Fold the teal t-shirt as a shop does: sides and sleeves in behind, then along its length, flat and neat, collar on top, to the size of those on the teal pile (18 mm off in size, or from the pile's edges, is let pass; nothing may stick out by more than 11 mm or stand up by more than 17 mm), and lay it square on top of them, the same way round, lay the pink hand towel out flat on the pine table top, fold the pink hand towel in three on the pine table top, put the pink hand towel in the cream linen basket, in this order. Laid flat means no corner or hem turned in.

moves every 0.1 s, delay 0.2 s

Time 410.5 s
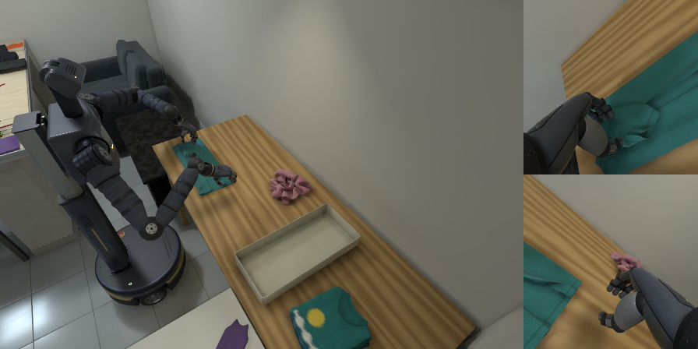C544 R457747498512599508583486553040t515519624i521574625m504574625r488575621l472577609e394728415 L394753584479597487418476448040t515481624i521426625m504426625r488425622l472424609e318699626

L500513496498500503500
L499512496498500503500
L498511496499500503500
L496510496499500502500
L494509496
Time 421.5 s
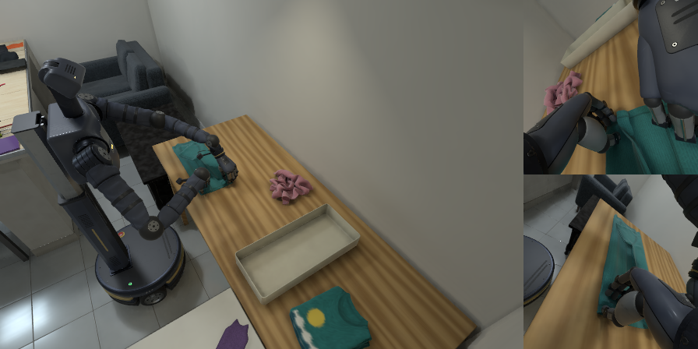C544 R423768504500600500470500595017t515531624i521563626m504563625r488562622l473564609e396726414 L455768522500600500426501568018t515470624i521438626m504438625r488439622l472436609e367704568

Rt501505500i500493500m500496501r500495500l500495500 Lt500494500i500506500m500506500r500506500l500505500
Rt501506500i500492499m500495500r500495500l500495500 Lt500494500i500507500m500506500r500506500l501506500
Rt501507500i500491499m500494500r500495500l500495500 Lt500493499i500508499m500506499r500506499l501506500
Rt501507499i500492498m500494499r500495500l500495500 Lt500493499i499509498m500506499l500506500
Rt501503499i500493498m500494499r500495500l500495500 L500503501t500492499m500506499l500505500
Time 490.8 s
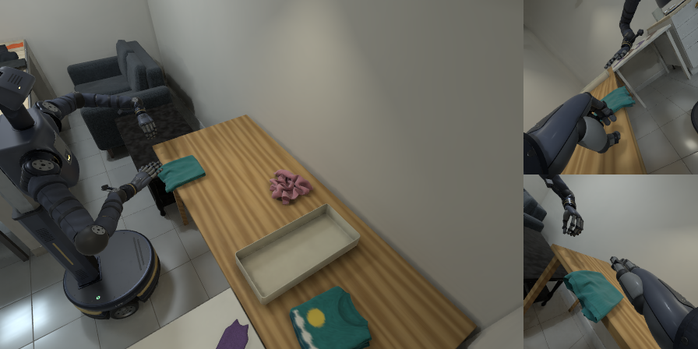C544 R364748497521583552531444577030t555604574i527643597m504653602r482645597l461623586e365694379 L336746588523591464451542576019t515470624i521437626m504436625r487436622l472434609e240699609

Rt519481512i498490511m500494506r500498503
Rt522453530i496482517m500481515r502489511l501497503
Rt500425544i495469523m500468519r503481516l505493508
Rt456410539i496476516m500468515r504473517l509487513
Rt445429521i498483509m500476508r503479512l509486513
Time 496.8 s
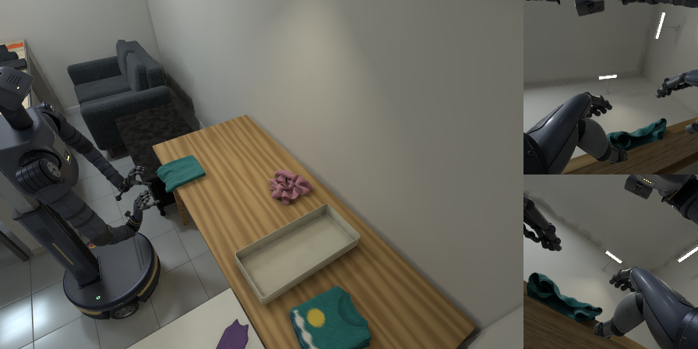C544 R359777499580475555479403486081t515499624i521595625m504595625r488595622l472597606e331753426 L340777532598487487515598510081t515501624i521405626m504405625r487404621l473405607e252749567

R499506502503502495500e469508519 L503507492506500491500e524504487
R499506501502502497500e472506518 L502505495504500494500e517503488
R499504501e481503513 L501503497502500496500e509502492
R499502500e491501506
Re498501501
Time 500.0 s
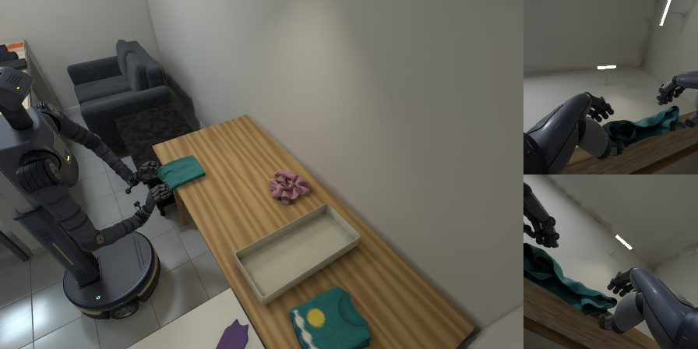C544 R377772507584496554497400498049t515514624i521578625m504578625r488579622l473580609e324754418 L355772541599497487503600502051t515487624i521420626m504422625r487421621l473415610e259744575

Rt500504500i500495500m500495500r500495500l500496500 Lt500496500i500506500m500505500r500505500
Rt500504500i500495500m500495500r500495500l500496500 Lt500496500i500506500m500505500r500505500
Rt500504500i500495500m500495500r500495500l500496500 Lt500496500i500506500m500505500r500505500
Rt500504500i500495500m500495500r500495500l500495500 Lt500496500i500506500m500505500r500505500
Rt500505500i500495500m500495500r500495500l500495500 Lt500496500i500506500m500505500r500505500
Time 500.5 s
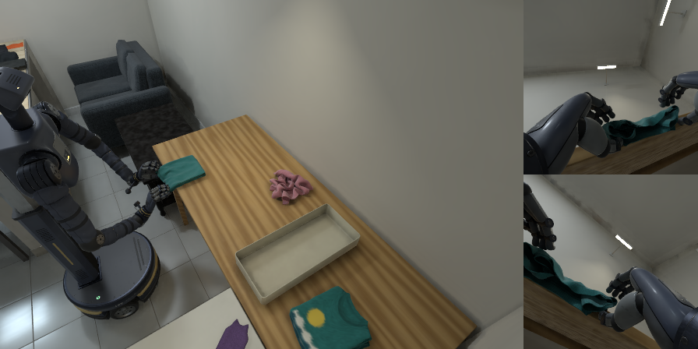C544 R377772507584496554497400498035t515520624i521570625m504570625r488571622l472573609e324754418 L355772541599497487503600502037t515481624i521429626m504430625r487429621l472410609e259744575

Rt500505500i500495500m500495500r500495500l500495500 Lt500496500i500506500m500505500r500505500
Rt499505500i500495500m500495500r500495500l500495500 Lt500496500i500506500m500505500r500505500
Rt499505500i500495500m500495500r500495500l500494500 Lt500495500i500506500m500505500r500505500
Rt500505500i500495500m500495500r500495500l500494500 Lt500495500i500506500m500505500r500505500
Rt500505500i500494500m500494500r500495500l500494500 Lt500495500i500507500m500505500r500505500
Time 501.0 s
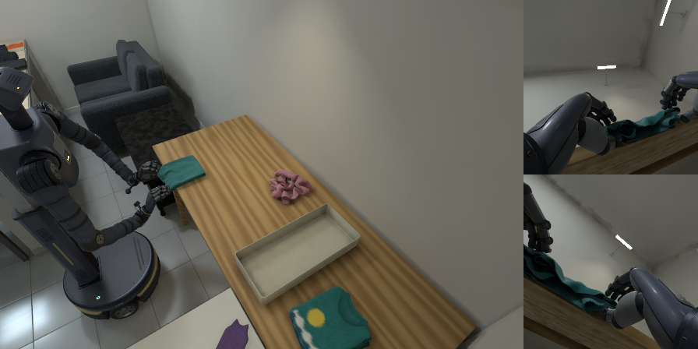C544 R377772507584496554497400498021t515527625i521562626m504562626r488563622l472566609e324754418 L355772541599497487503600502022t515475625i521438626m504437625r488437621l472410609e259744575

Rt500505500i500494500m500494500r500495500l500494500 Lt500495500i500507500m500505500r500505500
Rt500505500i500494500m500494500r500495500l500494500 Lt500495500i500507499m500505500r500505500
Rt500505500i500494500m500494500r500495500l501494500 Lt499495500i500508498m500505500r500505500
Rt500506500i500493499m500494500r500495500l501494500 Lt499495500m500505500r500505500
Rt500507499m500494499r500494500l501494500 Lt500495500m500506500r500505500
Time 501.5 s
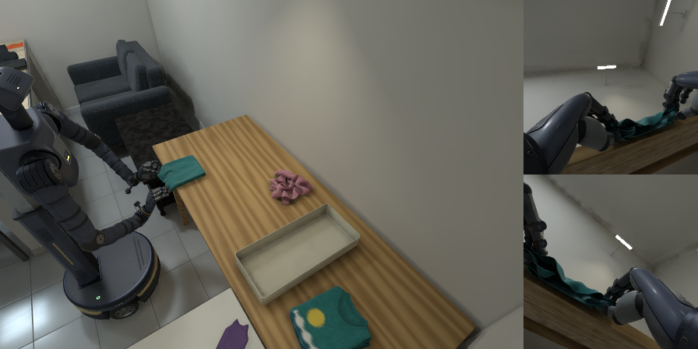C544 R377772507584496554497400498005t515534625i521554626m504554626r488555622l472556610e324754418 L355772541599497487503600502006t516468625i521448626m504445626r488444622l472410609e259744575

R500497500499500501500t500507499i500494498r500495500 L500498500499500501500t500493499m500506499r500505500
R500494500499500503500t501517495i499491497m501494497 L500495500498500502500t500492499m500504499r500504500
R500492500498500504500t503532487i498484493m501490495 L500491501498500503500t500491498i500504499
R501489501497500504500t506544477i497477488m502486492 L501489502497500505500t502476491i499512495m501506497l501501500
R502487501496500506500 L502487502496499506500t504463482i497520490m501511494
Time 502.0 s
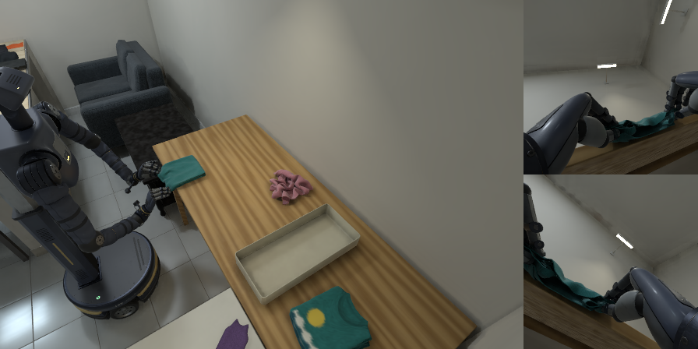C544 R377771507584498554499400499001t515534626i521550625m504550627r488547622l473549610e323754416 L355771541599499487501600501000t515466626i521450625m504451626r488452622l472410609e258744576

R503486501496500507500 L502487502496500506500t505458477i496524488m501513493l500502501
R503485501496500507500 L503486501496500507500i495523488m500513493l500503501
R503486502495500507500 L504486502496500507500
R503488502495500507500t505540478i496475487 L504488503495500507500l500501500
R503489502496500506500 L505489504496500507500
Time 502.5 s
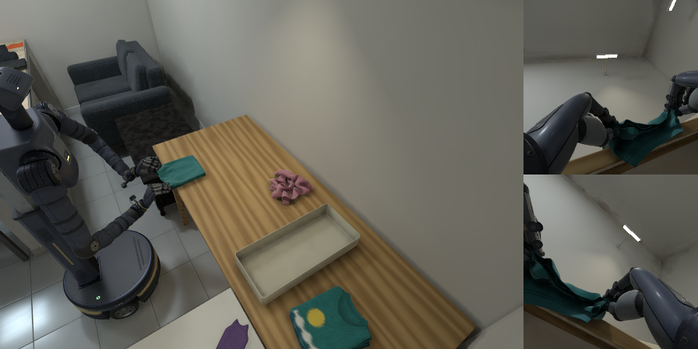C544 R378765508584512553510401506000t515538625i522551626m502547625r488547622l473549610e323752408 L356765542599509487490599494000t515462625i522450625m506452626r488453622l472412610e253740582

R503491502497500505500 L505491503497500505500
R502493502498500504500 L503494502497500503500l500501500
L502497501498500502500
Rt505540478
L500499500
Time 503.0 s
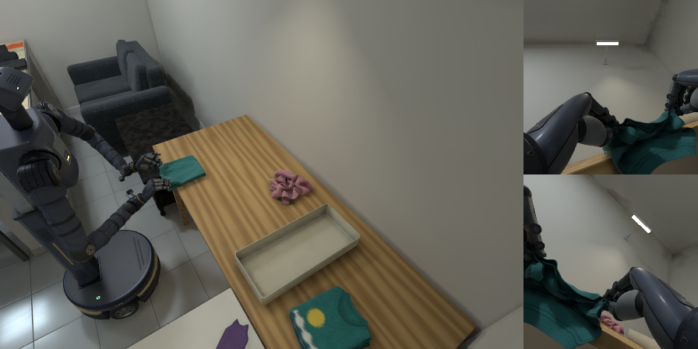C544 R380760509582525552521403513000t515538625i522552626m502547625r488547622l473549610e321751404 L359760543597519486479597486000t515461624i522450626m503454625r488453622l472413610e250737586

hold
Lt506462479
hold
R501499500
R502497500499500501500 L501497500500500501500
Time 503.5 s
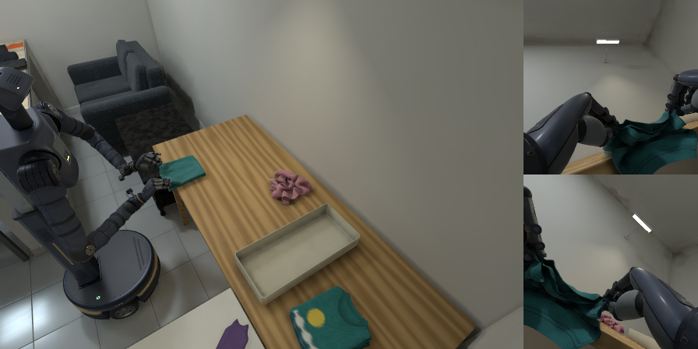C544 R380760509582525552522403513000t515539625i522552626m502547625r488547622l473549610e321751404 L359760543597520486478597486000t515460624i522450626m503454625r488453622l472415610e250737586

R502494501498500503500 L502494501499500502500
R503490502497500504500 L504490503498500504500
R504487503497500505500 L505487504497500505500
R506486503497500506500e492501500 L506486505496500506500
R507485504496500506500 L507485505496500506500
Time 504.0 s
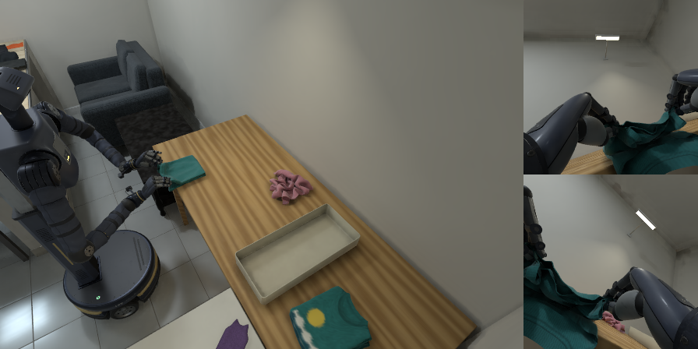C544 R381756510580531551526405517000t515539625i522552626m502547625r488547622l473549610e321750403 L360756544596524485474595484000t515460624i522450626m503453625r488453622l472415610e249735587

R507484505496500506500 L508485505496500506500
R507484505496500506500 L508485505496500507500
R508485505496500506500 L508485505496500507500
R509486505496500506500 L509485506496500506500
R510486506496500506500 L510487506496500505500
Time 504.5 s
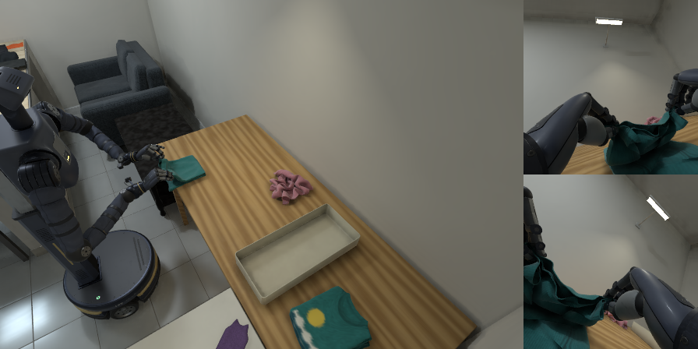C544 R385749512576544548537410524000t515539625i522552626m502547625r488547622l473549610e317752405 L364749547592534483463590476000t515459624i522450626m503453625r488453622l472415610e247732591

R510486506496500506500 L510487507496500506500
R511487506497500506500 L510487507497500506500
R510488507497500506500 L510487507497500505500
R511488507496500506500 L511488507496499506500
R512488508496500506500 L512489507496500506500
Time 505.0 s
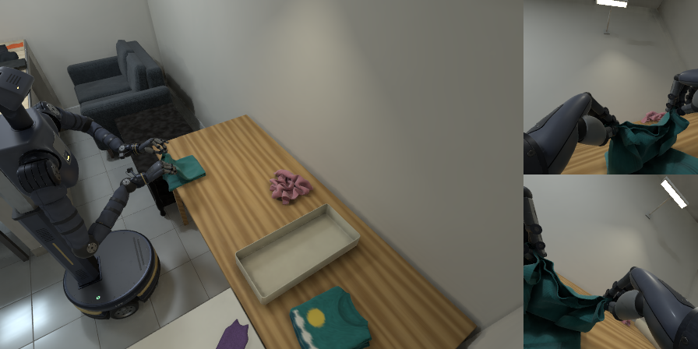C544 R390742515570556545547417530000t515539625i522552626m502547625r488547622l473549610e322752410 L370742550588543480453583470000t515459624i522450626m503453626r488453622l472415610e249729594

R511490507496500505500 L511490506497500505500
R510491506497500505500 L510491506498500504500
R508493505498500504500 L508493505498500504500
R506495503498500503500 L505496504498500503500
L502498502
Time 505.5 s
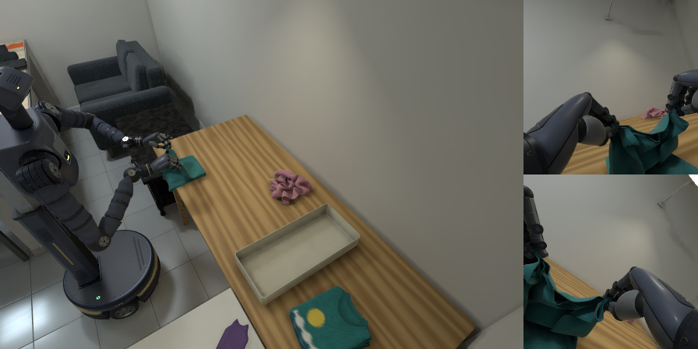C544 R396736519564565541555424535000t515539625i522552626m502547625r488547622l473549610e333750416 L375736554584550477445576465000t514458624i522450626m503452626r488453622l472415610e253725597

R500499500
L500499500
hold
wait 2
R502497501500500501500 L502497501500500501500
R504493502499500502500 L503494502499500502500
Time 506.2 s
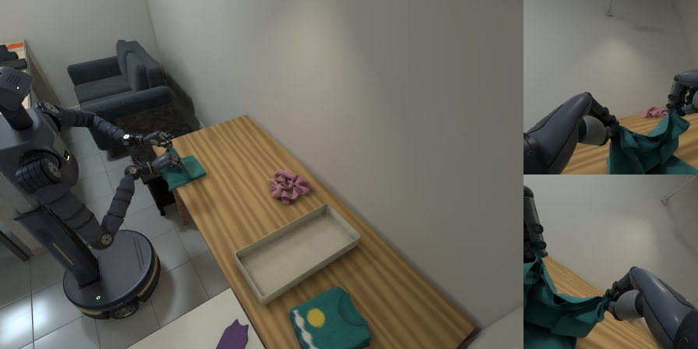C544 R397736520562567540556426536000t515539625i522552626m502547625r488547622l473549610e336750417 L376736554583551476444574464000t514457623i522450626m503451627r488453622l472415610e254723598

R506490504498500503500 L505491503498500504500
R508488505497500504500e520493510 L507489505497500505500
R509486506497500505500e522491512 L509486506497500505500
R510486506496500506500 L510486506497500505500
R511486507496500506500 L511486507496499506500
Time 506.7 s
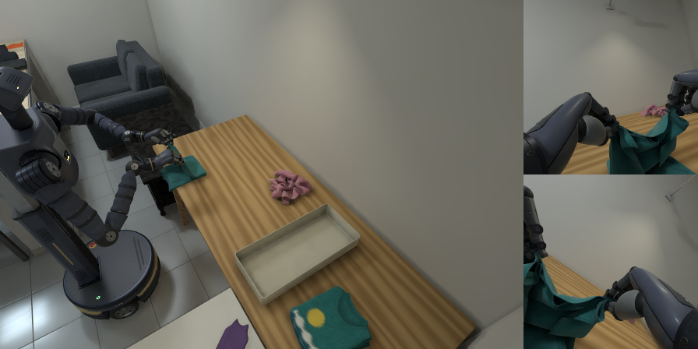C544 R399732521559571538560429538000t515539625i522552626m502547625r488547622l473549610e342748421 L379732556580555475440570462000t514457623i522450626m503451627r488453622l472415610e257719601

R511486507496500506500 L511486508496499506500
R512487507496500506500 L511487508497500506500
R512488507496500506500 L512488508497500506500
R513489508496500506500 L512489507496500506500
R513490508496500506500 L513490508496500507500
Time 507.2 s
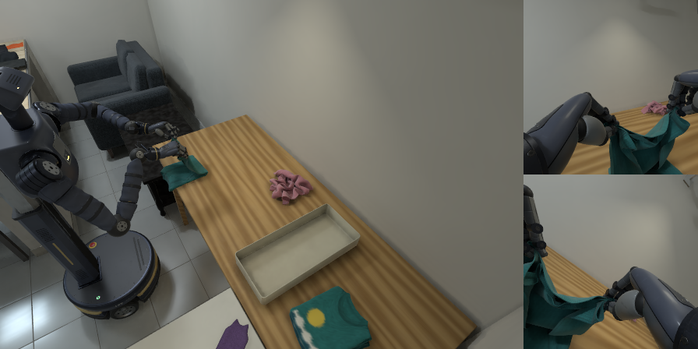C544 R405725525551580533567440543000t515539625i522552626m502547625r488547622l473549610e352742430 L384725560574561471433561457000t513457623i522450626m503451627r488453622l472415610e264710605

R513490508496500507500 L513491508496500507500
R514491508496500507500 L514491509496500507500t507466480e514477505
R515491509496500507500 L514492509495500507500e514476504
R515491509496500507500 L514492509496500507500
R514492509496500506500 L514493508496500506500
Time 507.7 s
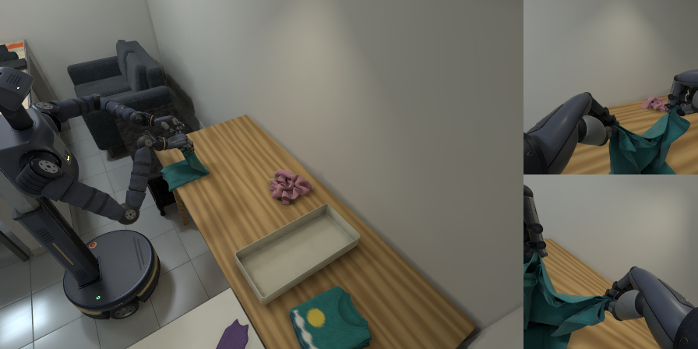C544 R412720529540588526574452547000t515539625i522552626m502547625r488547622l473549610e361735440 L391720564566567466426548453000t513457623i522450626m503451627r488453622l472415610e271699608

R512495508496500505500 L512494508497500506500
R509496506497500504500 L509496507498500505500
R506497504498500503500 L507496504498500503500
R503498502 L504498502
hold
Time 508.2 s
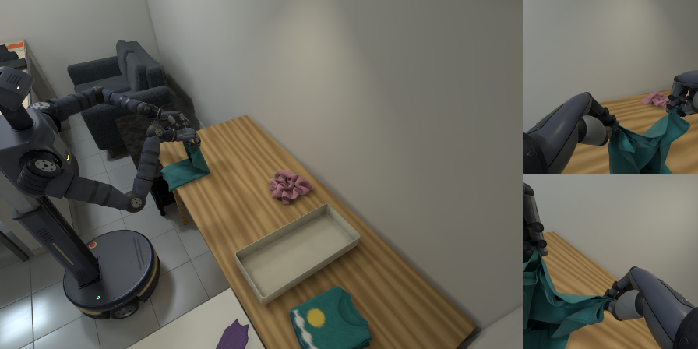C544 R419717534530593519579464551000t515539625i522552626m502547625r488547622l473549610e367726449 L398717569558572461421536450000t513457623i522450626m503451627r488453622l472415610e278689609

hold
hold
hold
R498502498501500499500 L497502499501500499500
R496504497502500498500 L495504497501500498500
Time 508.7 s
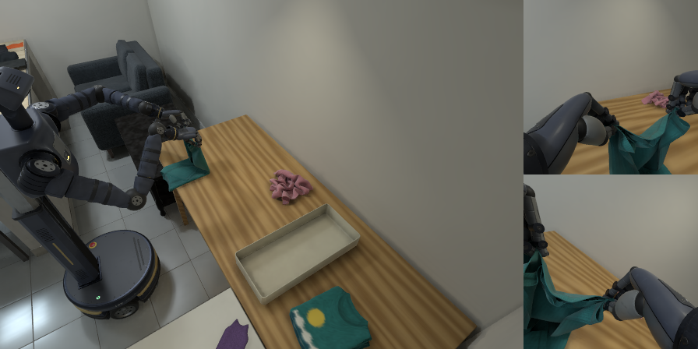C544 R420716534529594518579466551000t515539625i522552626m502547625r488547622l473549610e367725450 L399716569557572460421534449000t513457623i522450626m503451627r488453622l472415610e279688608

R493507495502500497500 L492506495502500497500
R490509494502500496500 L490508493503500495500
R488511493503500495500 L489511492503500494500
R487512492504500494500 L488512492503500494500
R487512491504500494500e488515480 L488512492504500494500
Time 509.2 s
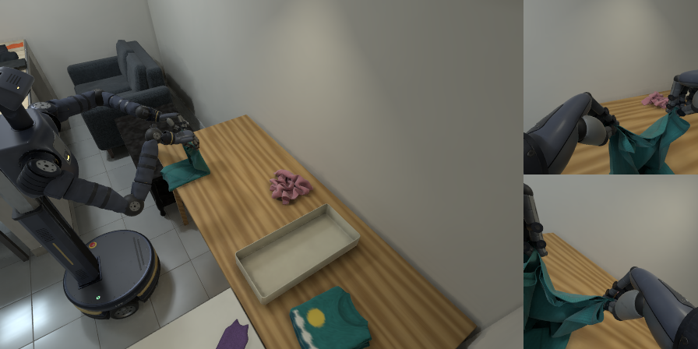C544 R416720532535591523576458549000t515539625i522552626m502547625r488547622l473549610e363732444 L395720566562569463424542451000t513457623i522450626m503451627r488453622l472415610e274696608

R487512492504500494500e488513480 L488512492504500494500
R488513492504500493500 L488513492504500493500
R488514492505500492500 L487513492505500492500
R488514492505500492500 L487513492505500491500e485524492
R487513493505500491500 L488513492505500491500
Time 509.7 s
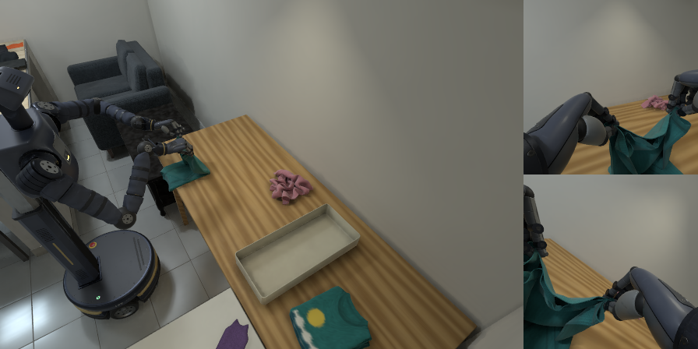C544 R410726528545584529571446545000t515539625i522552626m502547625r488547622l473549610e357738435 L389727563569565468429554455000t513457623i522450626m503451627r488453622l472415610e269706606

R488513493506500491500 L488514492505500491500
R488514492506500492500 L488514492506500491500
R488514492505500492500 L489514492506500491500
R488514492505500491500 L489513492505500491500
R489515493505500492500 L488514493505500492500
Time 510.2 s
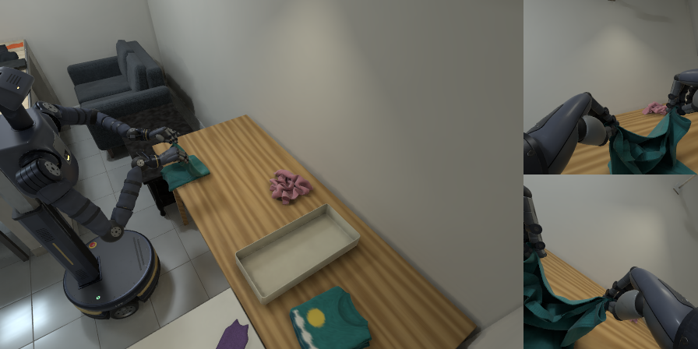C544 R404733524558572538561431539000t515540625i522552626m502547625r488547622l473549610e345746424 L383733559580555475440570461000t513457623i522450626m503451627r488453622l472415610e260720600

R489515493505500492500 L489514493505500493500e486518486
R488514493505500493500 L489514493504500493500e488515487
R488514493505500493500e473507491 L489514493504500492500
R489514493505500492500e473506492 L489514492505500492500
R489514492504501493500 L489514493505500493500
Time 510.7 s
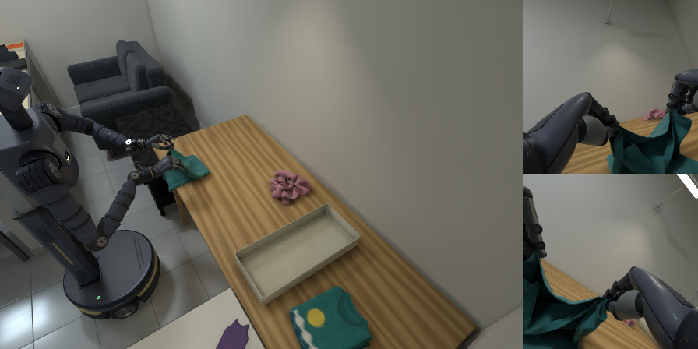C544 R397741520568559544550419532000t515540625i522552626m502547625r488547622l473549610e330752417 L377741555587545479450581468000t513457623i522450626m503451627r488453622l472415610e252731592

R489515492504501493500 L489514493505500493500
R489515493505500492500 L489514493505500492500
R490515494505500492500 L490515493504500492500
R490516494505500492500 L491515493505500492500
R490516494505500492500 L491515493505500492500
